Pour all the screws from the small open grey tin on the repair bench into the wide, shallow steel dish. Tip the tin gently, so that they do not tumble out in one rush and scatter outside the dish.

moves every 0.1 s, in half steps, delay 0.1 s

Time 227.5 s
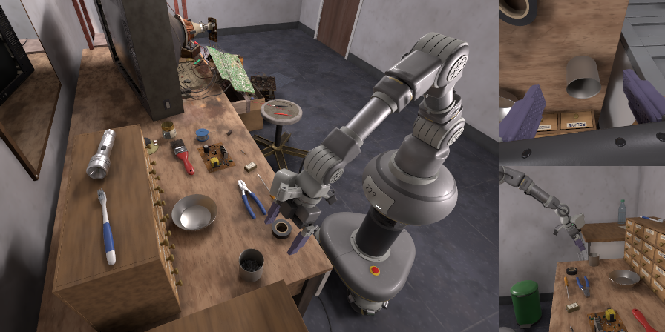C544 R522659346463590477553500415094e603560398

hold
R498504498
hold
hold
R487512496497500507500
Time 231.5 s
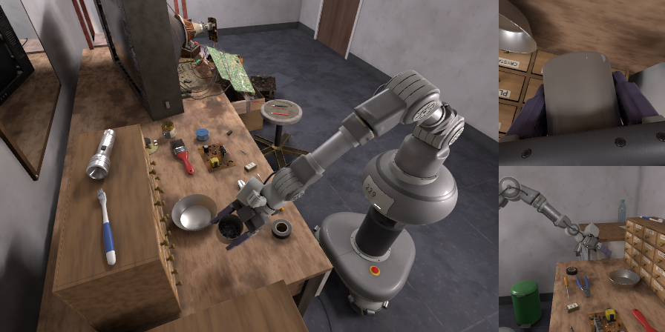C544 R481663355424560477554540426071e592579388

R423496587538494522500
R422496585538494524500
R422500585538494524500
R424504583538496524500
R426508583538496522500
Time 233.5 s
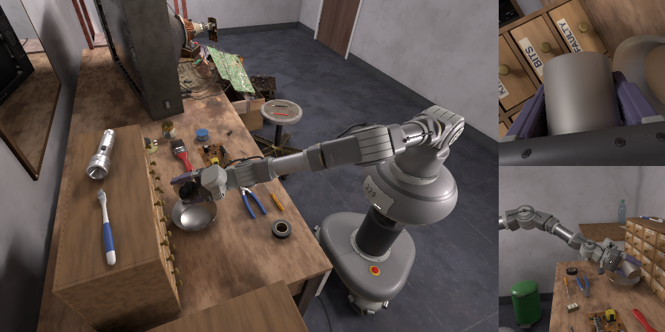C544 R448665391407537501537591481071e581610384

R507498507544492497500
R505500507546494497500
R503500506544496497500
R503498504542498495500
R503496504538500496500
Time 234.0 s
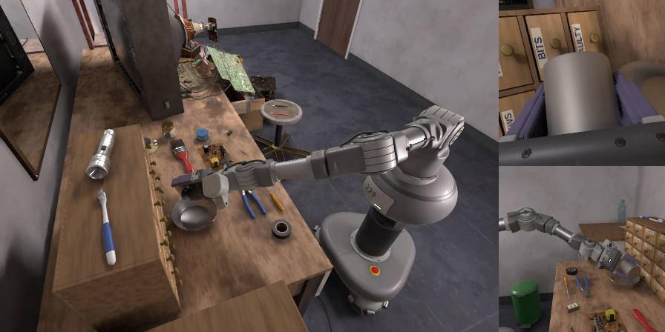C544 R449665392408537509538591515071e583614380

R503496504536500494500
R503496504532500495500
R502498502530500495500
R502498502526502496500
R502500502523502494500
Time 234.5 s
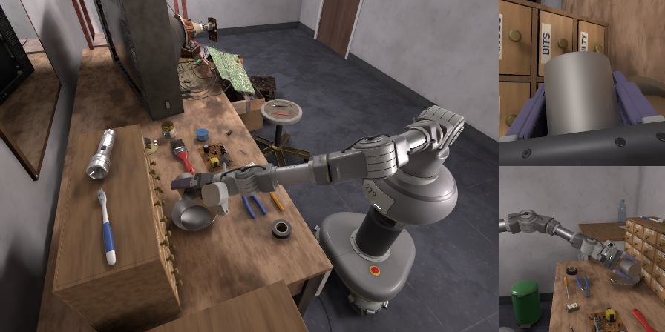C544 R449664393409537519542582539071e583616379

R502500502521502495500
R502500502520502497500
R502500500518502497500
R502500500516502497500
R502500502514502498500
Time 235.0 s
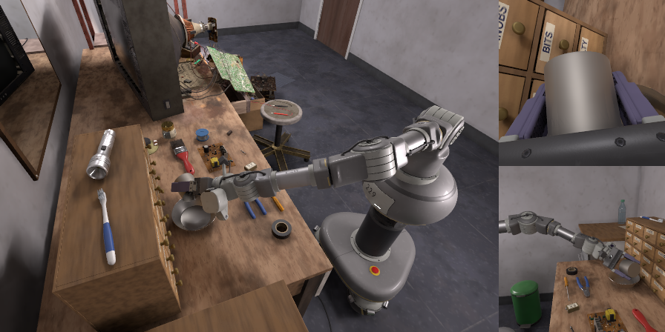C544 R450664393411536527545574550071e583617379

R502500500514502500500
R504500499514502502500
R504500499514502502500
R504500499512502502500
R502500500513502504500
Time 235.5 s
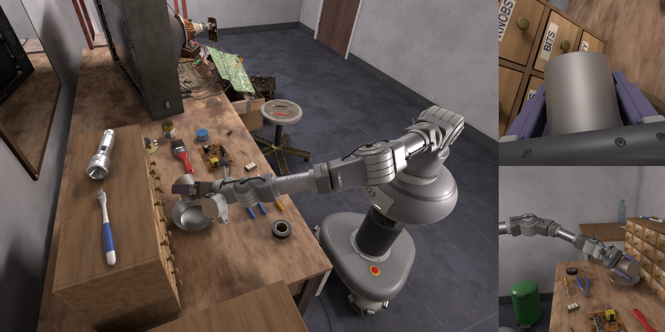C544 R450665393411533532546568558071e583621377

R502500498513502504500
R502500498511502504500
R502498498511500506500
R504498497511500506500
R504496497511500506500
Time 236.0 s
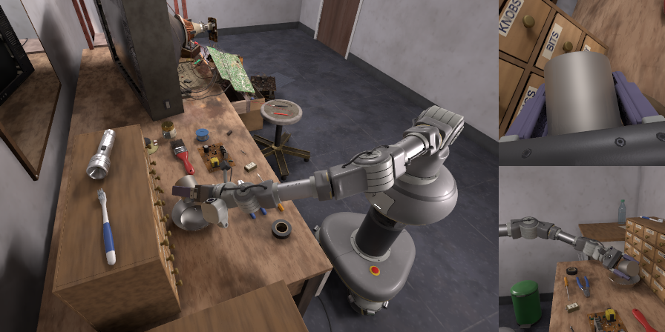C544 R451665393410527535544564563071e585626376

R504494497511500506500
R502494498509500507500
R502492498509500509500
R502492498509500509500
R502490498511500506500
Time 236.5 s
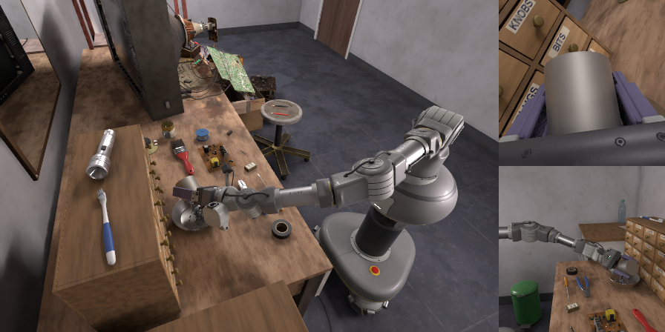C544 R451664392409519537541561568071e586631374

R504490497511500506500
R504488497511500508500
R503488495511500508500
R503490495513500508500
R503490495513500508500
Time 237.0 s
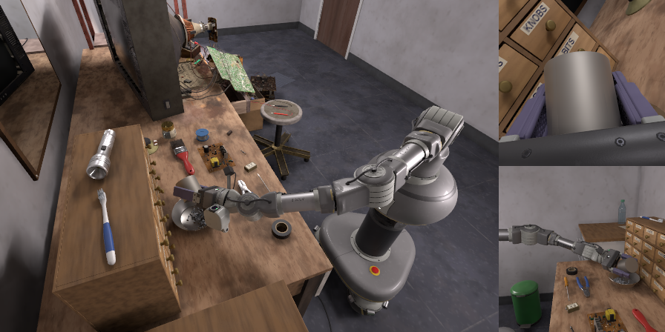C544 R452662391408511539537557573070e588635373

R502492498509500507500
hold
R500498500
hold
hold
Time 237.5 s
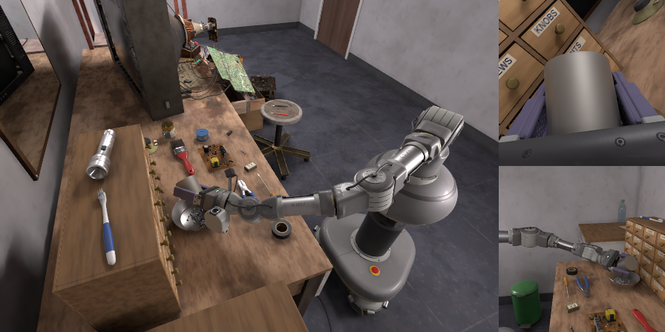C544 R452661391408506539535555576070e588638373

R507496495489502498500
R517492489477504498500
R523490482467508495500
R529492479460510492500
R530494475458510490500
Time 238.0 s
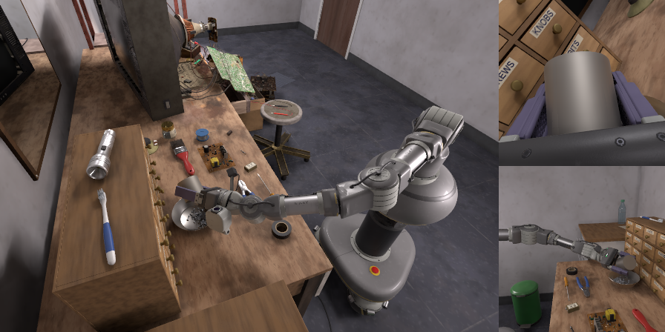C544 R455660389409513540538564566070e590630369

R532496473456508491500
R532498471456508493500
R531498469456510493500
R533500468456510491500
R533500466456508491500
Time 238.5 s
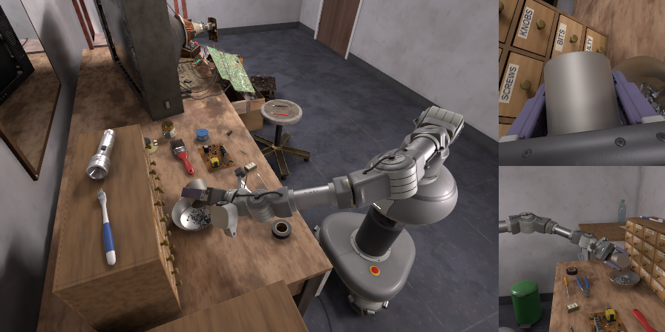C544 R462659382413532539547579539070e594615367

R533502464456508491500
R533502464458508492500
R535504464458510492500
R535504462456508493500
R535506462456508491500
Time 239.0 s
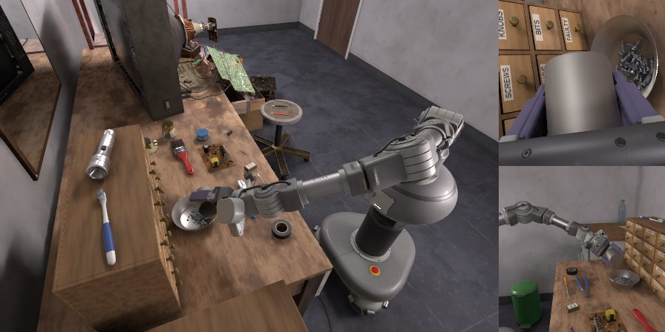C544 R469660374418549531553584508070e597602367

R535504462456508491500
R536504460458508490500
R536506458458508492500
R536506456456508493500
R534508458456508493500
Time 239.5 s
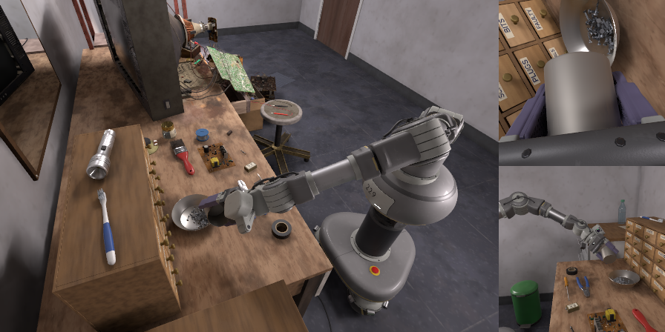C544 R477662365423562517558578477070e599591370

R536508458456510491500
R536508456458508490500
R536508456458508490500
R533508454456508493500
R535512454456508493500
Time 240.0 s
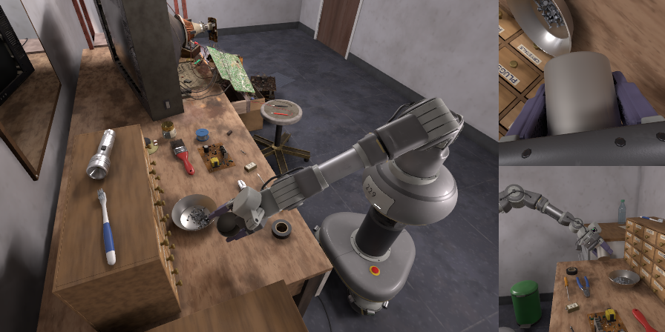C544 R485664356428570499560561449070e600582375

R535512454456508493500
R535512452456508491500
R533514454456508491500
R533518454456508491500
R532522457458508492500
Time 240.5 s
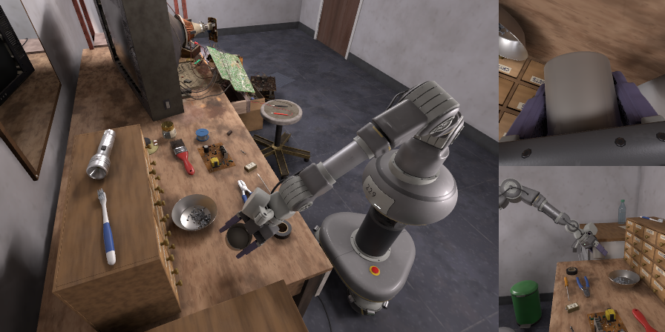C544 R493667345432570480559536427070e598577382

R530526457458508492500
R528534459458508492500
R523542464458506492500
R520550471463506494500
R511548482475504496500
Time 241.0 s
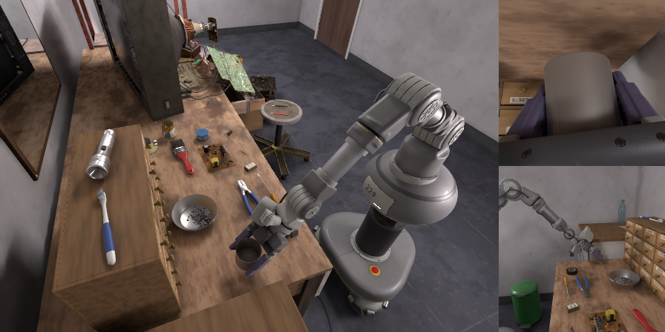C544 R499675336434565463555508417070e590579391

R507544491
R502526498
R502512500
hold
hold
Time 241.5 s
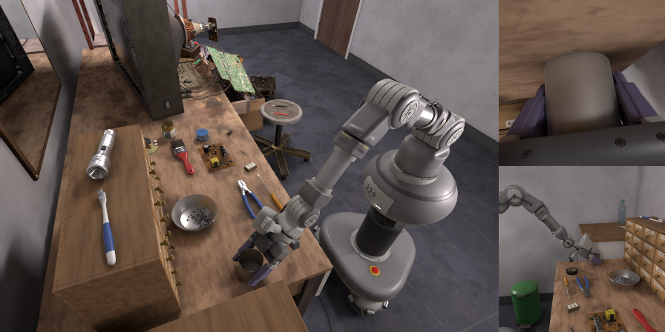C544 R501681334435563458554500416070e586583392

R500500500
R500500500500500500524
hold
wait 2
R502498502
R509486505503500493500
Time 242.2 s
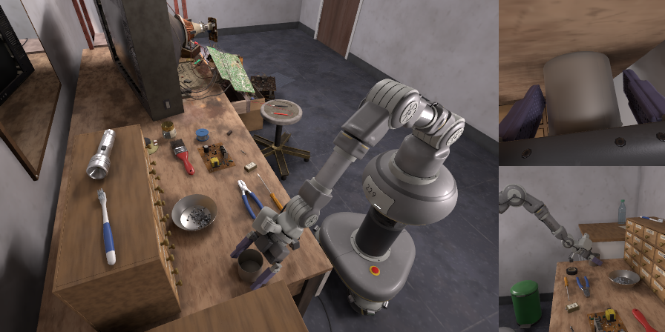C544 R501682334435563458554500416094e586583392

R516470510508500485500
R523448515514500475500
R527436516519500469500
R525428516523500466500
R522426513523500464500
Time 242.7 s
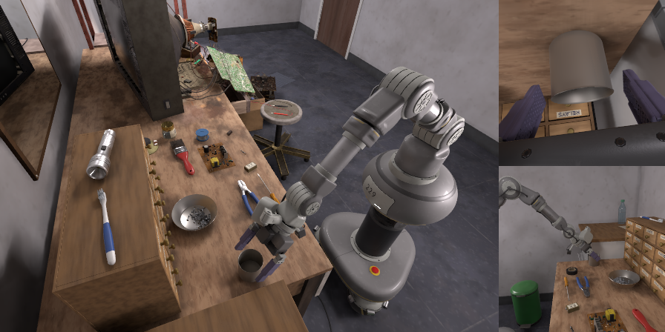C544 R505671337447578466554500416094e593574392

R516428510525500464500
R511430506525500464500
R505438505525500464500
R500444502523500464500
R498456500519500469500
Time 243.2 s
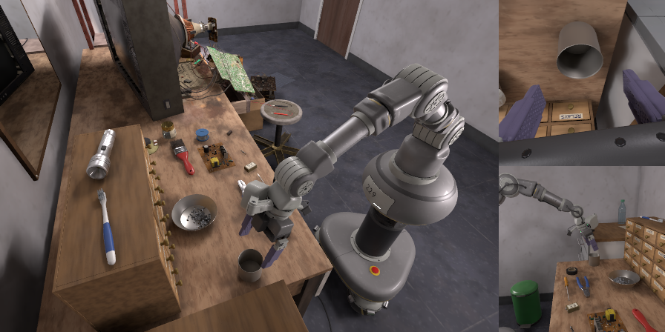C544 R507656338471594481554500416094e594575389

R498470498516500473500
R498484500
hold
R500498500502500498500
hold
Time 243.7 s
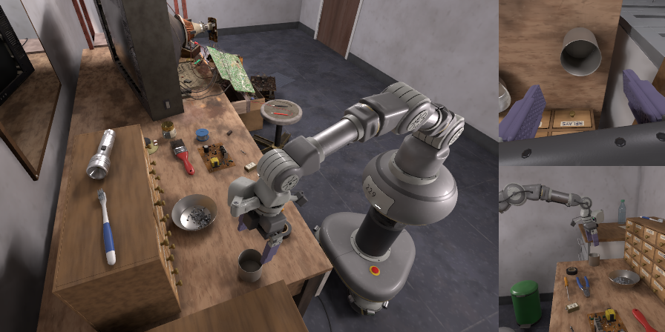C544 R507652338482598489554500416094e590583387

hold
hold
hold
hold
hold
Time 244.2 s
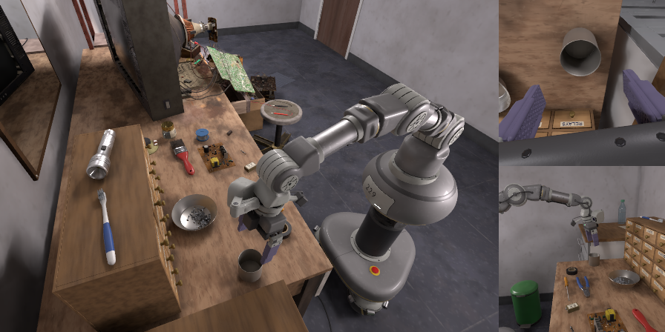C544 R507652338483598489554500416094e590584387

hold
hold
hold
hold
hold
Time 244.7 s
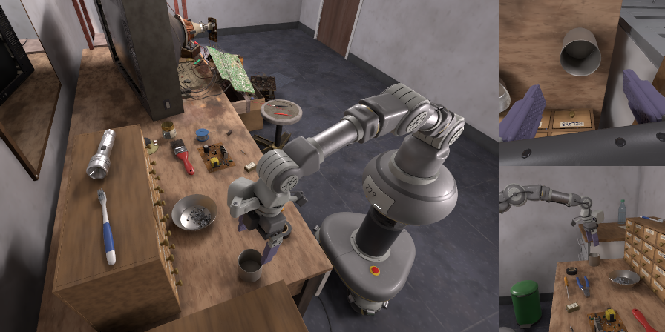C544 R507652338483598489554500416094e590584387

done
